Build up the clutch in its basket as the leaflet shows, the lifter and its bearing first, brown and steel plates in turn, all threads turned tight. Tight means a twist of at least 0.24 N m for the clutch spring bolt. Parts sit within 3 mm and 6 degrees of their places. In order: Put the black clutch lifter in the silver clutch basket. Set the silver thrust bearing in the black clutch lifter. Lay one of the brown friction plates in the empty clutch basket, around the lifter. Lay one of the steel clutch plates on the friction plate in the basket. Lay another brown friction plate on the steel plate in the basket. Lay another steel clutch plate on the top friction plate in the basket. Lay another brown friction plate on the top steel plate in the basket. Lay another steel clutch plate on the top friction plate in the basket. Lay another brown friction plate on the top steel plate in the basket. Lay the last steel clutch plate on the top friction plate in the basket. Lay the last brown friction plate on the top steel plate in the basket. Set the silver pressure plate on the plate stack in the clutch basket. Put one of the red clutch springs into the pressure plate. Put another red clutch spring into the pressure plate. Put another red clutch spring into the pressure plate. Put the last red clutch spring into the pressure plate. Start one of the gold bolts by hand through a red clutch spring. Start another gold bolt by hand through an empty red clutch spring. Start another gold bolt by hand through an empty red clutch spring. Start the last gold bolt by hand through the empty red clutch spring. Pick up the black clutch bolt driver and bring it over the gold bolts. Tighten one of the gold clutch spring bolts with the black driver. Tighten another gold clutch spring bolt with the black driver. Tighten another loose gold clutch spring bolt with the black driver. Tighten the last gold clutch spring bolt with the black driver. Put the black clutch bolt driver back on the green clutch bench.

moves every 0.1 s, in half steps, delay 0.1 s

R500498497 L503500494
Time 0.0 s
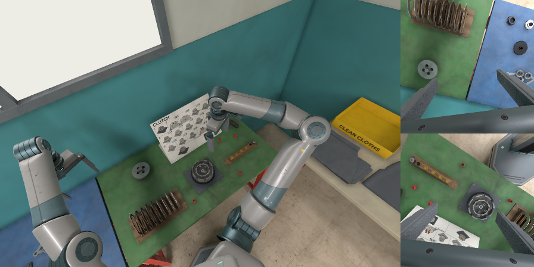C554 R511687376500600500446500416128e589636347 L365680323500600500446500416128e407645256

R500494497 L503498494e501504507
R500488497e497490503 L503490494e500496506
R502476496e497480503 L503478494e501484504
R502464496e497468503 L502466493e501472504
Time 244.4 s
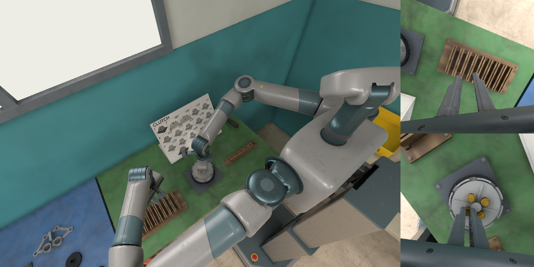C554 R490744363500600500516500599009e547647421 L437721318500600500456500410025e451641235

R506498500501648499500e496500493
R504498499501650499500 Le499500501
R504498499500650500500
R504498499500650500500e497504497
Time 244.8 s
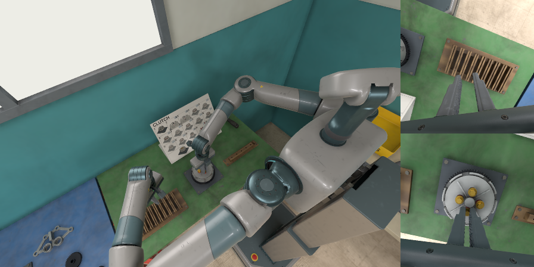C554 R490744363500600500582500557009e547647421 L436721318500600500456500410025e451642235

R504498499500650500500 Le499502501
R504498499500650500500
R504498499500650500500
R504498499500648500500
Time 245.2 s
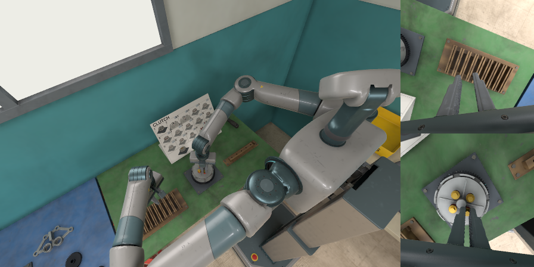C554 R490744363500600500598500478009e547647421 L436721318500600500456500410025e451643235

R503498500500648500500e497510494
R503498500500648500500 Le499500501
R501498499500650500500e497506494
R501498499500650500500
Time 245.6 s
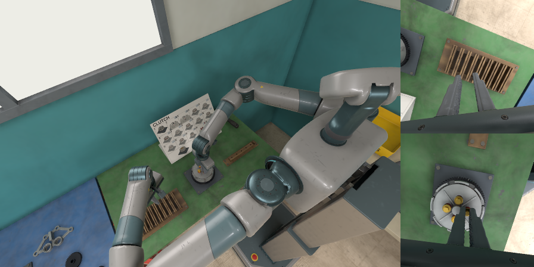C554 R491744363500600500551500414009e547649421 L437721318500600500456500410025e451642235

R503498500500650500500e499502499
R503498500500650500500
R503498500500650500500
R503498500500650500500
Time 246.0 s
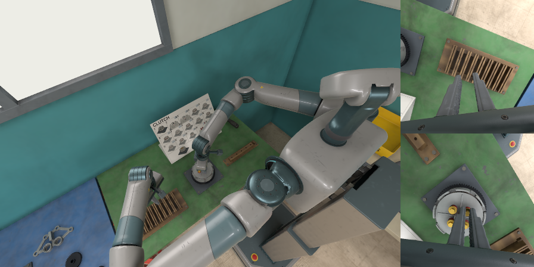C554 R491744363500600500472500404009e547649421 L437721318500600500456500410025e451643235

R501498501500650500500e500508497
R501498501500650500500
R501498501500650500500
R501498501500648500500e499508496
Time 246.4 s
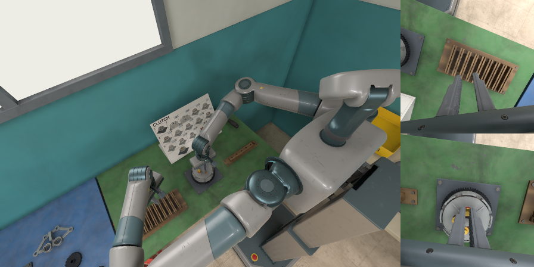C554 R491744363500600500411500455009e547650421 L437721318500600500456500410025e451642235

R501498501500642500500
R504498502500604500500
hold
R504498502
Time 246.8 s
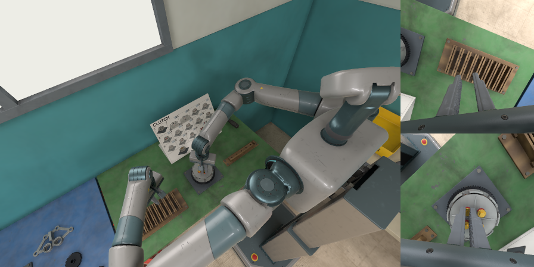C554 R490744363500600499404500529009e548652422 L437721318500600500456500410025e451641235

hold
hold
hold
R504498502501500499510
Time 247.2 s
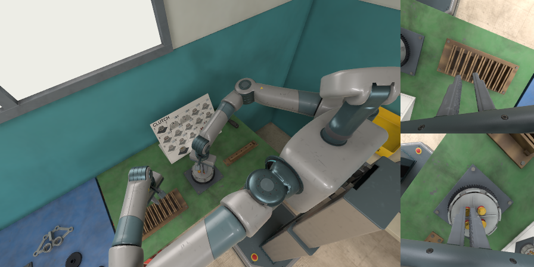C554 R490744363500600499408500539009e548652422 L437721318500600500456500410025e451641235

hold
hold
hold
hold
hold
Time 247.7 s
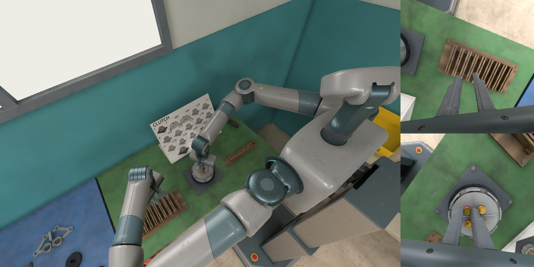C554 R491744363501600500408501539019e548652422 L437721318500600500456500410025e451641235

R508468500500488503500
R518438505500470503504
R538414514499432501500e517434536
R559410522500398500500e524430546 L508496506
R573410528501372499500 L536494538500504500500
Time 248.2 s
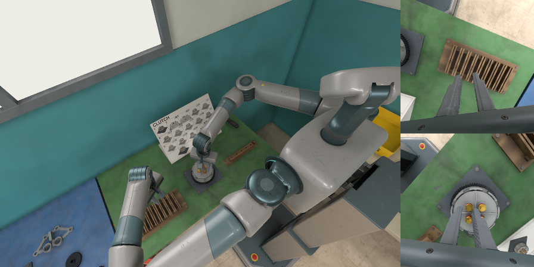C554 R492737364499600500403500526023e549647424 L436721318500600500456500410025e451642235

R578412528501360499505 L566492576500506500500
R580414529501356499500 L593490608500510500500
R581414531499354499500 L604490619500510500500
R581414531500354497500e548442548 L608488624500512500500
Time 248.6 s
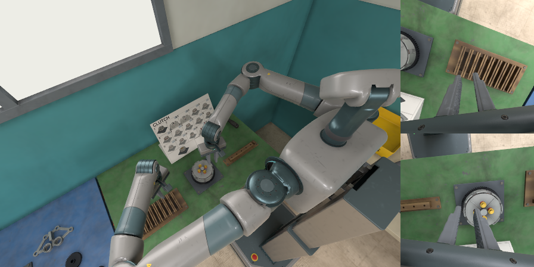C554 R504723368499600500410499456028e556636433 L444721326500600500454500411025e446642243

R581414528500354497505 L609488622500512500500e436492651
R580414527501354499500 L609488622500512500500e442490664
R581414528500354500503 L608488621501510499500e454490673
R580414529500354500500 L606488622501510499500e465494679
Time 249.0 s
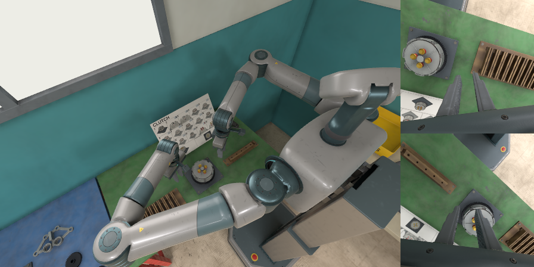C554 R516710373500600500469500405033e564627441 L461719346499600500448499414025e436641266

R580414529501354499500 L608488624501510499500
R580414529501354499500 L606490625501512499500
R580414529501354499505 L604492625501512499500
R580414529501354499500 L599494626501512499500
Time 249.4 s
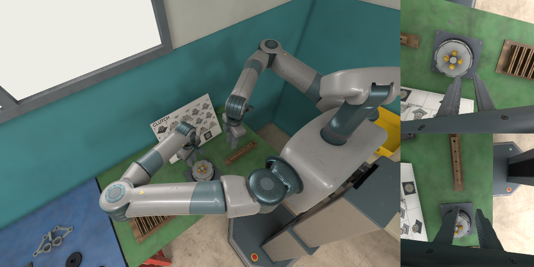C554 R528696377499600500547500412036e574620448 L478718366499600500443500418025e432640295

R581414528501354499500 L595498630500510500500
R581414528501354499500 L589504633500510500500
R581416528500354497505 L582508637501510501500e547496667
R580416529500356497500 L575512641503512500500e556496656
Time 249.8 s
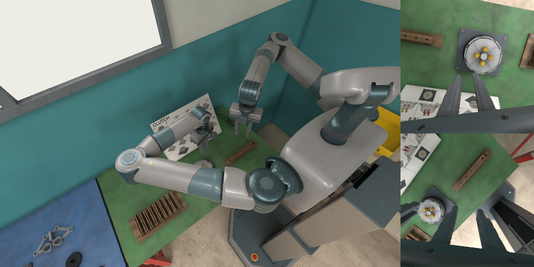C554 R541682382499600500596501472041e584617454 L493718386500600499439499421025e436641325

R576420528500362497500 L568516645503512500503
R556442519500398500500 L563518646501512499500
R534466510 L562520648501510499500
L560522649503510500500
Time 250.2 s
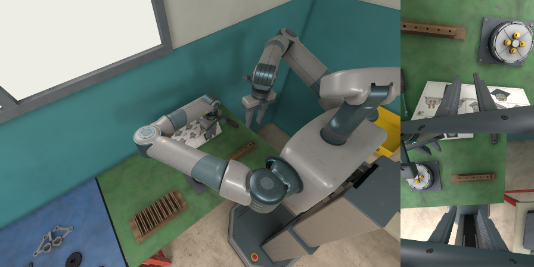C554 R552670386500600500589500545046e593616458 L504720409500600499434499425028e446641349

R504496499 L558524649503510500500
L558522649503512500500
L558522649503512500500
L558522649503512500500
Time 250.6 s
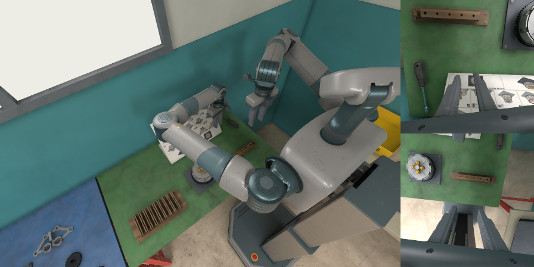C554 R554668386500600500584500554046e593616459 L514724432500600499430499429028e460645368

L558522649504510502500
L556522648503510503500
L555522646503510503500
L548520630503510500500
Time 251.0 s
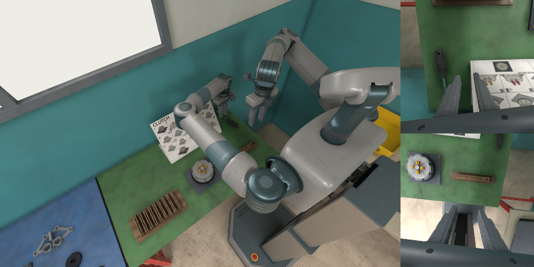C554 R554668387500600500584500554046e593616459 L524728456500600499425500433028e480648385

L542516615503508500500
L535514599503508500500
L523510569
L512504539
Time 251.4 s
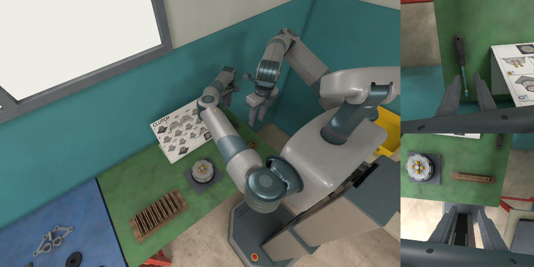C554 R554668387500600500584500554046e593616459 L532731476500600499422500437028e504652396

L501500513
hold
hold
hold
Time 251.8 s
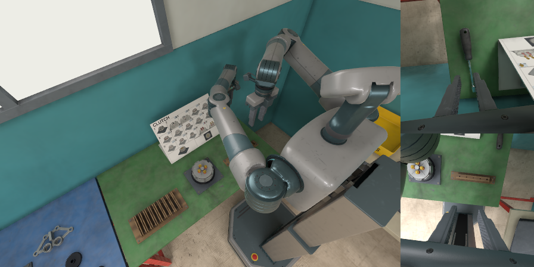C554 R554668387500600500584500554046e593616459 L534732481500600499421500438028e513653399

hold
hold
R499498496 L499496493
L497496491
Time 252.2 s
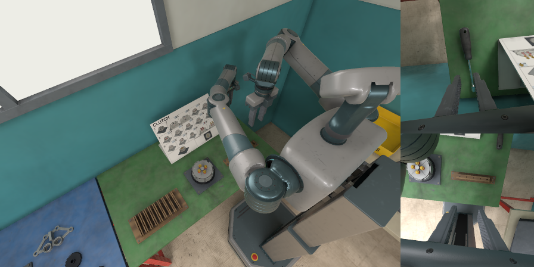C554 R554669387500600500584500554046e593616459 L533732481500600500421500438028e513653399

hold
hold
hold
L499498496
